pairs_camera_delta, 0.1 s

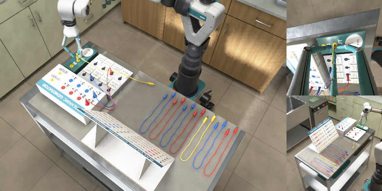R -374 -228 1407, -4 65 76, 97 -16 19, 21, tips 0 -17 199, 15 8 199, -14 8 199. Base. Camera 1157, 1 -55 -84

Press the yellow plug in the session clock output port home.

position x=+0 y=+0 z=+0 grip=+1 thumb thumb_x=+0 thumb_y=+0 thumb_z=+0 index index_x=-1 index_y=-1 index_z=+0 middle middle_x=+0 middle_y=+0 middle_z=+0 | base forward=+0 left=+0 turn_left=+0.0
